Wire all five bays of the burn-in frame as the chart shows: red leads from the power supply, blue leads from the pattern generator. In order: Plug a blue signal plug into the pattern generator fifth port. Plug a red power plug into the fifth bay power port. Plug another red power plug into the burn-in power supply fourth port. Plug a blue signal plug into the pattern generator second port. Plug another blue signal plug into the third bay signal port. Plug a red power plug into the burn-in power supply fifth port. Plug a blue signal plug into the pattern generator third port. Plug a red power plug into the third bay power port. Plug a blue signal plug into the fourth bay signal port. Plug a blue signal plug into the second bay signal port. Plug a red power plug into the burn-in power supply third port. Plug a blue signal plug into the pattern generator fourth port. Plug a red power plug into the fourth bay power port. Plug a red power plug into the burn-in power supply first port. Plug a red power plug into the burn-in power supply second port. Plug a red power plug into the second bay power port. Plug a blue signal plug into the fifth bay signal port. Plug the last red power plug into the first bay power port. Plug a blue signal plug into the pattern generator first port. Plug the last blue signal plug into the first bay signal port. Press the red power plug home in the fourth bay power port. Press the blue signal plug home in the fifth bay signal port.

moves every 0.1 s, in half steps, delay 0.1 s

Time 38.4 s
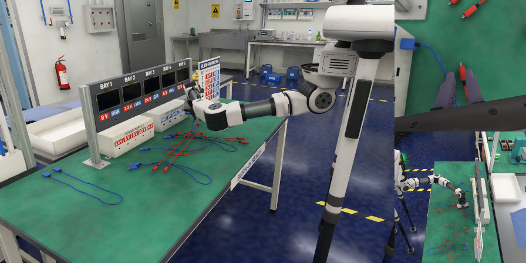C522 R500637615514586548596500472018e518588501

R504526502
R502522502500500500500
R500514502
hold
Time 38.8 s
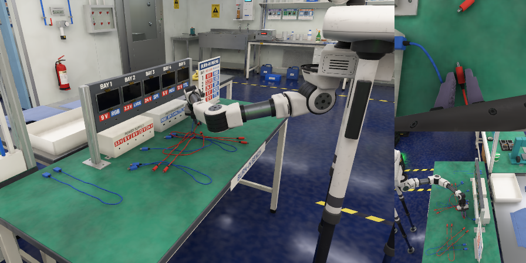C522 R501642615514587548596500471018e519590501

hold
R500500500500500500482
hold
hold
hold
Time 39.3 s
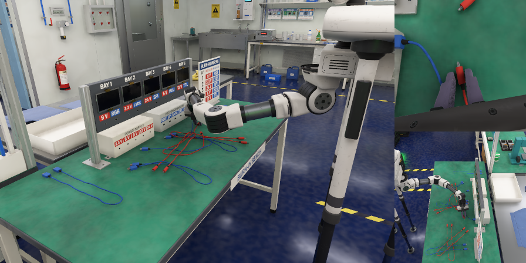C522 R501642615514587548596500471016e519590501

hold
hold
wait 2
R499484496500494500500
R497464494500488500500
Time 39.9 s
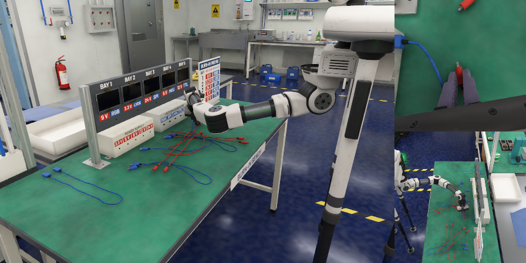C522 R501642615514587548596500471011e519590501

R493436493500478500500e492464483
R490422497500470500500e490448487
R488430502500464500500
R489450509500460500500
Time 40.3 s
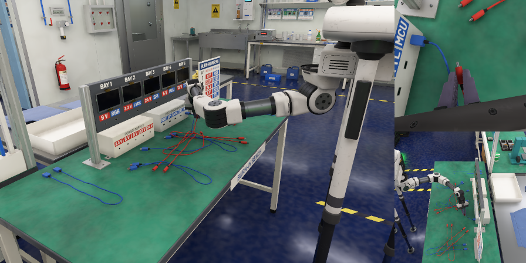C522 R499628615504587550600500491011e517581498

R488462515500460500500
R490464519500460500500
R489462521500460500500
R489462521500458500500
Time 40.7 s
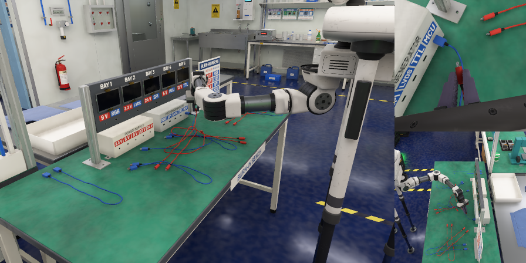C522 R496621618490587549598501519011e517576501

R487462521502458500500e499464528
R489464521502460500500e498460530
R490464519500460500500
R490464519500460498500
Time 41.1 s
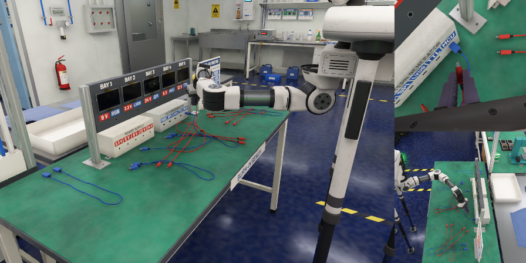C522 R494614621478586545590501543011e516570505

R488464519500458498500
R488468519500458500500
R490472517500460500500
R486476514500460500500
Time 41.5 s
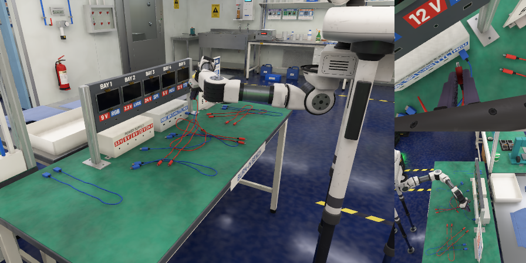C522 R491607625465587536572501569011e518563515

R477480521500462500500
R468482528500464500500e515480558
R468490528500472500500e515482554
R473498521500482500500
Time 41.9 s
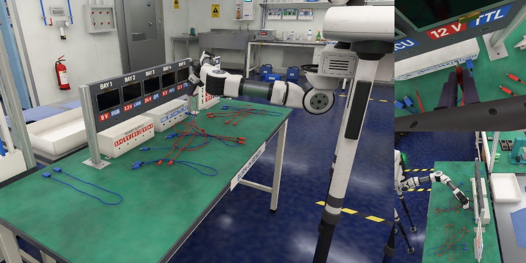C522 R486603630457587526553500585011e520559525

R478504513
R478502511
R487500508
hold
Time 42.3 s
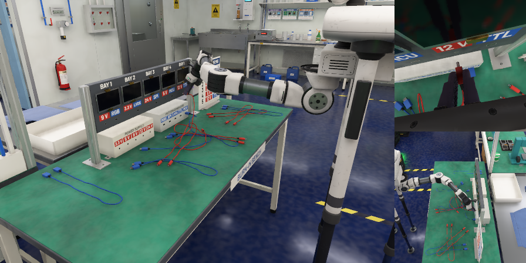C522 R482604632457587525550501586011e522560529

hold
hold
hold
R496500501501500504500
R493498505501500506500
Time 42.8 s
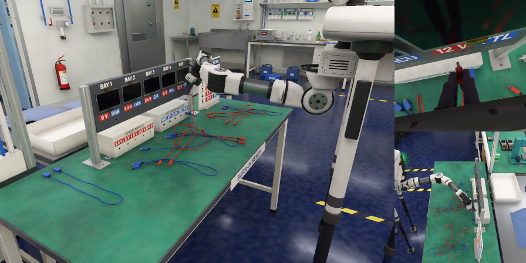C522 R482604633456586525551501586011e522560529

R489500507
R489500507
R487500506
R487500508
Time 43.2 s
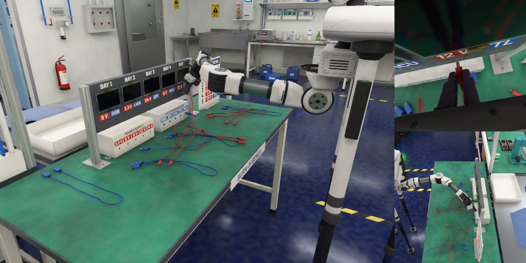C522 R480603634454585525551502586011e522560531

R485500508
R485498508
R483500510
R481500510
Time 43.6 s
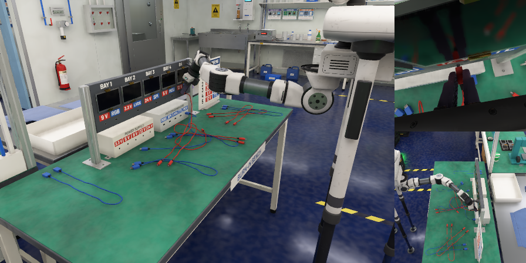C522 R478603635455586524550502586011e523561533

R480500512
R481500510
hold
R485500508
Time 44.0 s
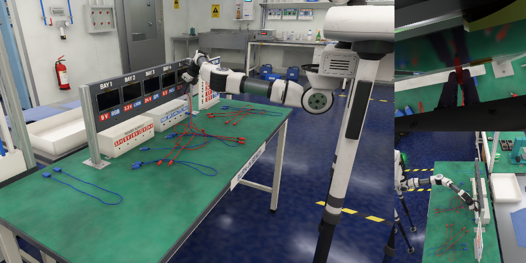C522 R477603636456587524551502586011e524561535

R491500505
R498500500
R500500500
hold
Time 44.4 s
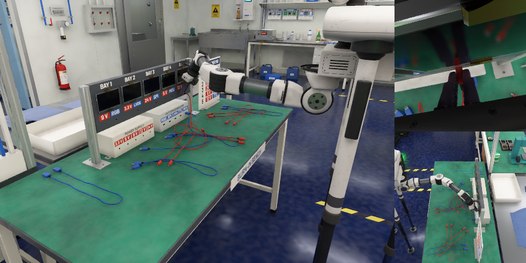C522 R477604636455586525551502586011e523561533

hold
R498500500500500500515
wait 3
R500500500
hold
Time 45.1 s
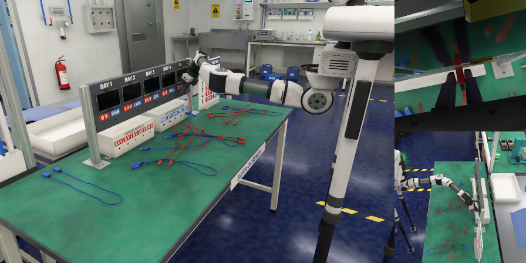C522 R477603636455586525551502586023e523561533

hold
hold
R511486495e499484494
R524474487500502498500
R542462469500506498500
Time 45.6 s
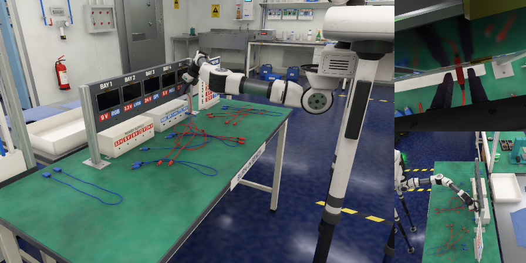C522 R477603635455585525551502586026e523560533

R557468451499512496500
R563494431498522498500e475496406
R563528417498532498500e474516384
R551548414500536500500e479530380
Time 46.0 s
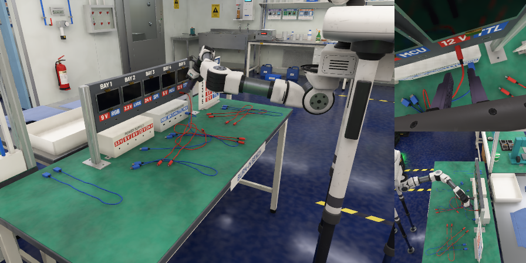C522 R488597627458586528557501582026e519557521

R543552417500538498500e488534390
R534554420498540500500
R530556419498540500500
R526558419500542500500
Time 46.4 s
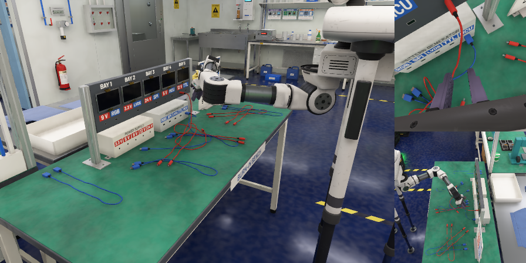C522 R498608608468586539579501562026e517565493

R527560417500542498500
R524562420498542500500e522544404
R523560430498540500500e525538416
R515562458500536500500e519534448
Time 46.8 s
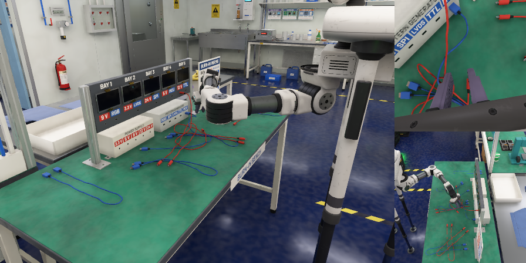C522 R503620592481586546593501537026e521574473

R510564483500532500500
R503554506498526500500
R500540514498520500500
R500520512
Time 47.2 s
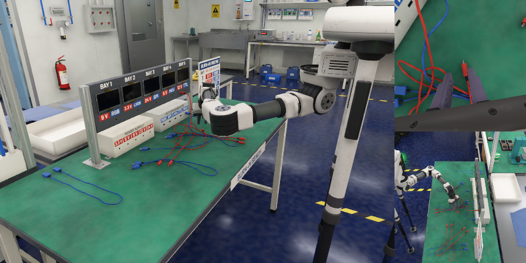C522 R505631589491587549599501517026e522581472

hold
R500500500
hold
hold
R500504500496496498500
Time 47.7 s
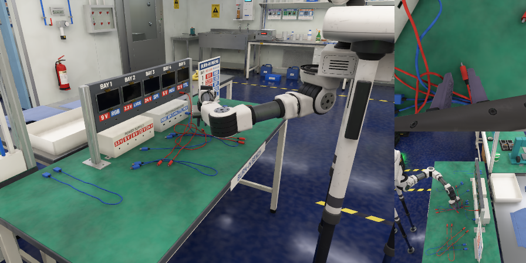C522 R505633590492587549599501514026e522582472

R502510502490494497500
R505516505484490496500
R507522505482486496500
R505524505486488496500
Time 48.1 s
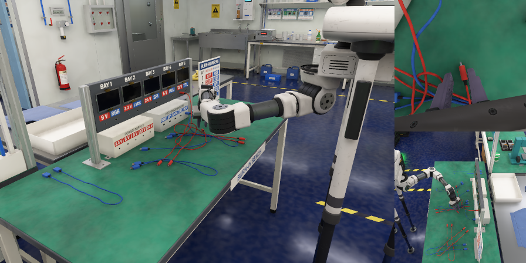C522 R506636591492591541598500520026e520579477

R502522502492494497500
R500522502
R502520502
R502514502
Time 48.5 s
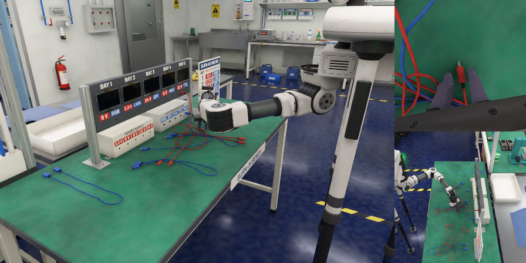C522 R506640591492592537597499523026e519580480

hold
hold
R500500500500500500474
hold
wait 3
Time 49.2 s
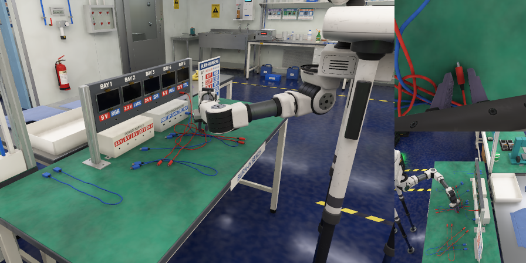C522 R506641591492592537597499523022e519581480

hold
hold
hold
R500482496502496502500e499482492
R501462492504494502500
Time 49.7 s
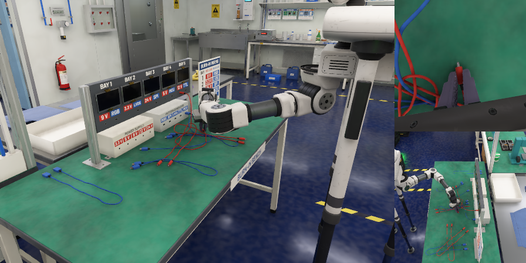C522 R506641591492592537597499523011e519580479

R502430484510488503500
R501408478512484503500
R488400464515480506500e515462445
R471410454513476506500
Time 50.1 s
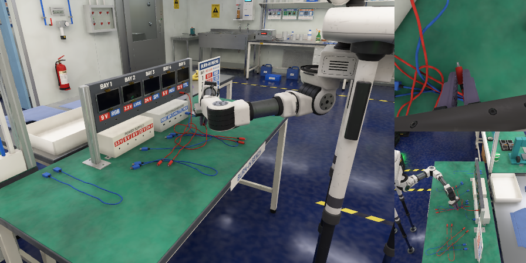C522 R506626588485589542595500532011e521574472

R445446439510470503500
R422484428504468500500
R407512424500468500500e522506450
R403520423500470500500e522506456
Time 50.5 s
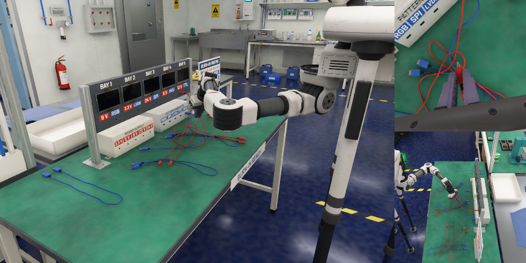C522 R497617577476587544588500548011e524572463

R405524424500470502500e518506466
R405526422500468500500e518514468
R405524424500468500500e515512474
R407524426500470500500e510512485
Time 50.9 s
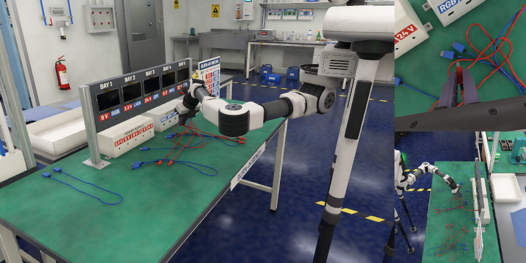C522 R475622560466587537574500567011e529575454

R405526442500470502500e500510502
R402530463500472502500e487512525
R404532492500474500500e476512545
R414532511500476500500e470508559
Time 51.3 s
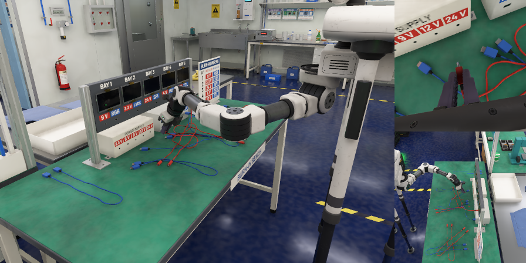C522 R459627550460586531561500579011e529577455

R435524522500482500500e475508555
R455518521500490502500e483508542
R470514514
R478514511
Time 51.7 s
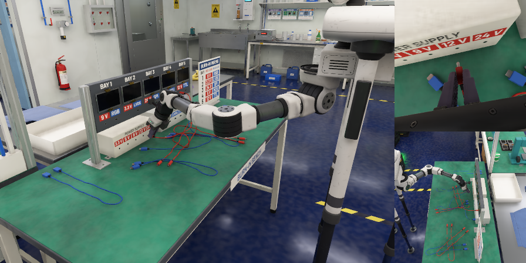C522 R444633553457587525550500586011e523579467

hold
R498504504
hold
hold
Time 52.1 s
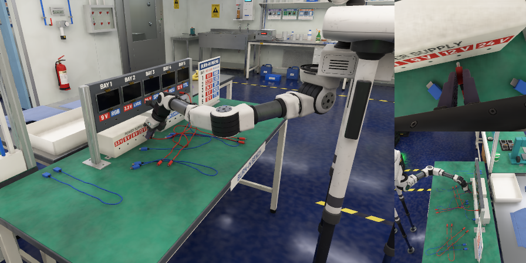C522 R442634554456586525550501586011e523580468

R500500502
R499502506503500506500
R499504510506498513500
R495506511506498513500
R491502509
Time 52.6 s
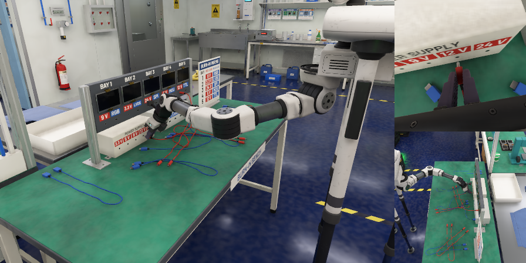C522 R442635556451583527550501587011e523582467

R487500506
R487498506
R487500508
R485500510
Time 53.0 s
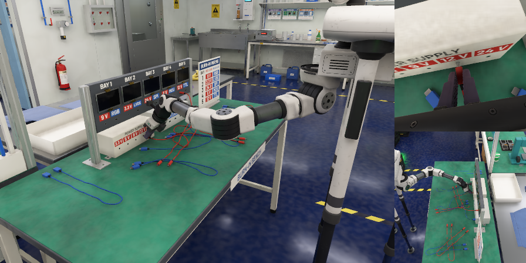C522 R440635557451583527550501587011e523582469

R482500512
R480500512
R478500513
R483502510
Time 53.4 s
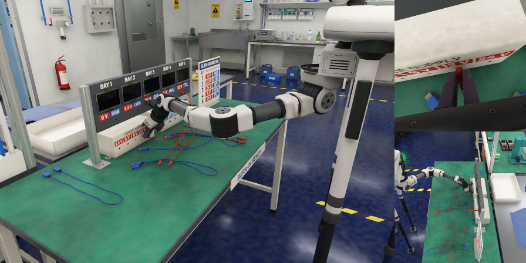C522 R438635558452583527550501587011e522582472

R482502512
R483502510
R489502507e500496498
R496502503
R498502502
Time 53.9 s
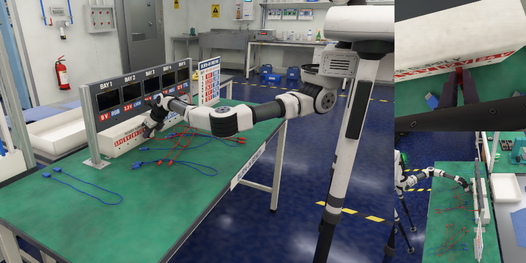C522 R438635558452583527550501587011e522581471

hold
hold
hold
R498500504500500500515
hold
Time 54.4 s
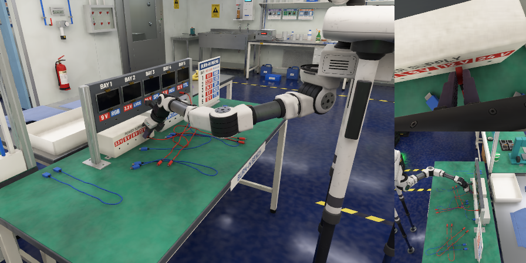C522 R438635558451583527550501587011e522581471

hold
hold
hold
R500500500
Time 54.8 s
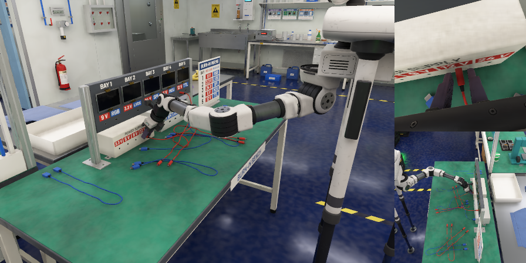C522 R438635558451583527550501587026e522581471

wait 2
R509490493498500498508
R524476489499500496500
R544458487497498492500
R561450496495492489500
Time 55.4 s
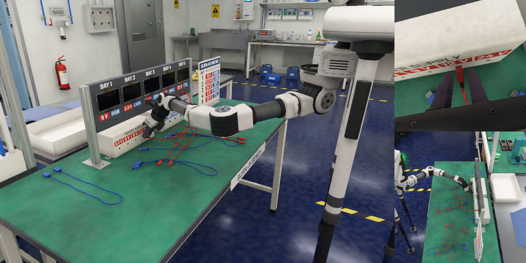C522 R441632557452584527549501587026e523579468

R574454521497484492500e496460500
R580470550499476496500
R584488569498470498500
R585498575500468498500
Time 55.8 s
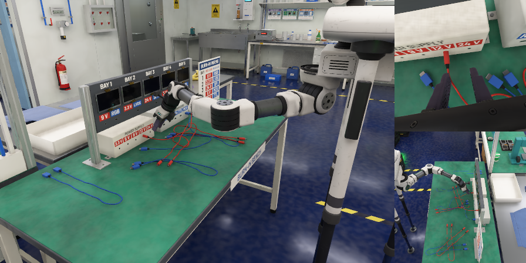C522 R455624562453586519538500592034e521573471

R584504573500468498500e482496564
R576508568500470498500e483498568
R550524555500474500500e485502569
R520542537500476500500
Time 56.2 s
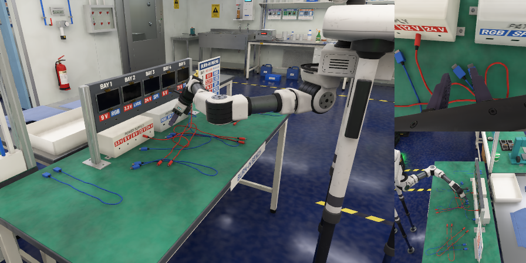C522 R471625576450586509518500598034e518573484

R494544515500480500500
R487534504500486498500
R490522499
R494510499500498500500
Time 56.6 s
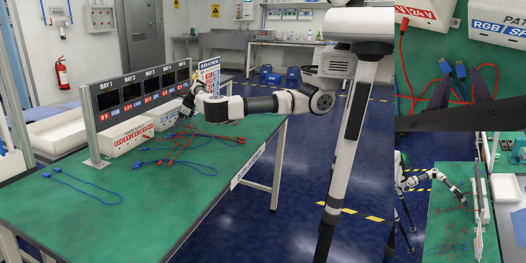C522 R471633579450586502505500600034e517577490

hold
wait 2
R502500500500500500492
hold
R500500500
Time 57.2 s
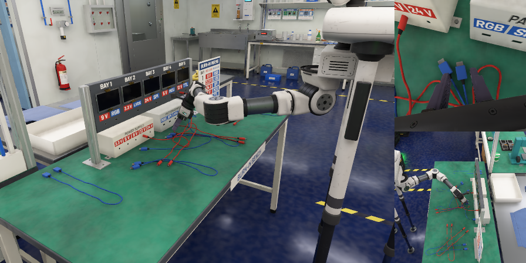C522 R470633579450586502505500600034e517577490

hold
R492502501
R482506502
R466512502500502500500
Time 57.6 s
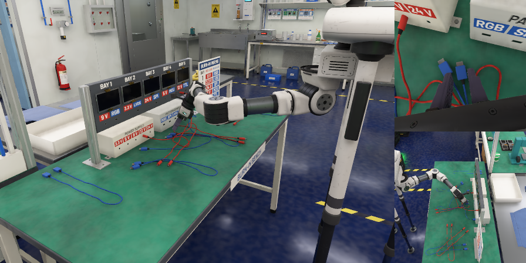C522 R470633579450586502505500600026e517577490

R451516502
R451520502500502498500e500504512
R466520502
R482522500
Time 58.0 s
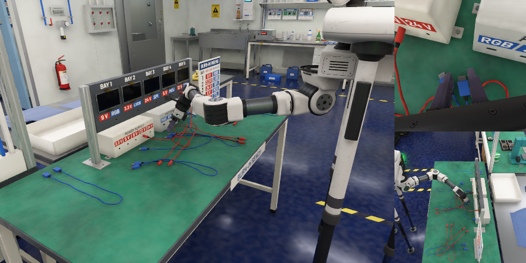C522 R461637580450587503506500600026e517579493

R496524501
R506518501
R518508500
R527502497
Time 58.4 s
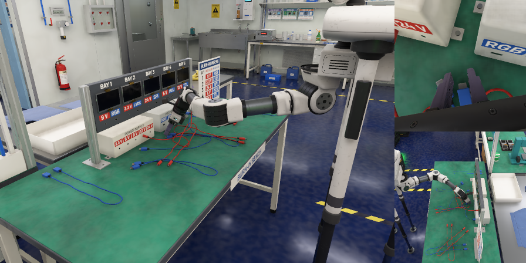C522 R460641580450587503506500600026e517581493

R532502498
R531502498
R527500497e501498488
R518500498e499492496
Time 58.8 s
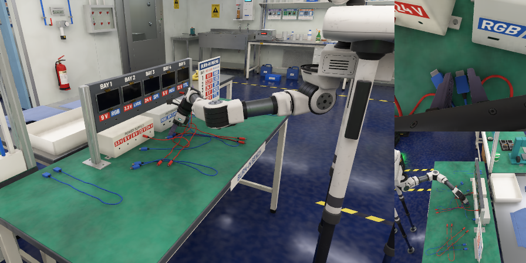C522 R466641580450587503506500600026e518581491

R510500499e500496496
hold
hold
hold
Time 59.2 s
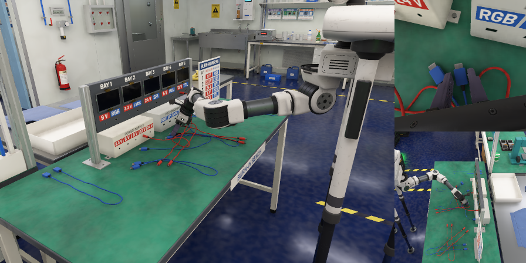C522 R468641579450587503506500600026e518581490

hold
hold
R500498500500500500484
hold
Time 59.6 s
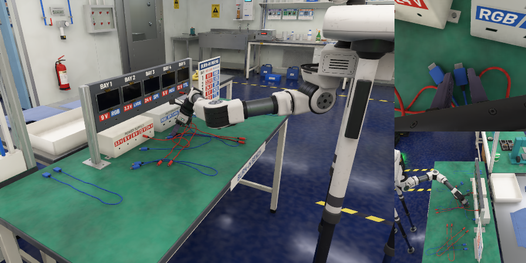C522 R468641579450587503506500600026e518581490

R500500500
hold
hold
hold
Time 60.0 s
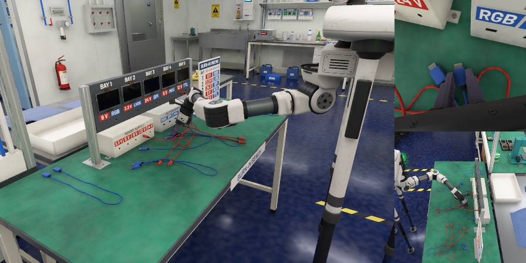C522 R468641579450587503506500600019e518581490

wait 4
R500502500
hold
hold
R506488501500502500500
R514468500500504500500
R526436499500506502500e498468482
R538414499500508500500e499456480
R544400502500510500500e498446486
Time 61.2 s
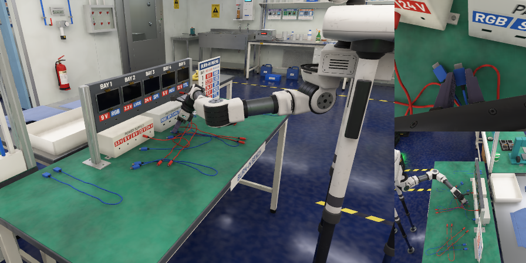C522 R471635579450587504509500600019e518578489

R547400508500512500500e498446488
R548408518498520500500
R549412528500530500500
R546430538500536500500
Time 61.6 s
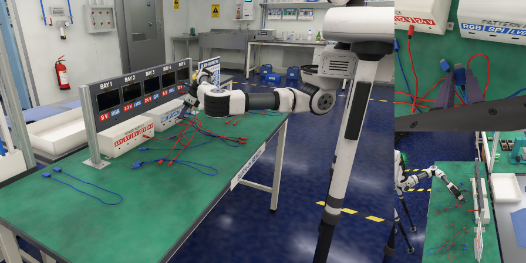C522 R481613582451586510520501598019e517566486

R537456543500538500500e499480506
R514506548500532500500e498500520
R488554545500524500500e495528522
R469592536500514500500e497550524
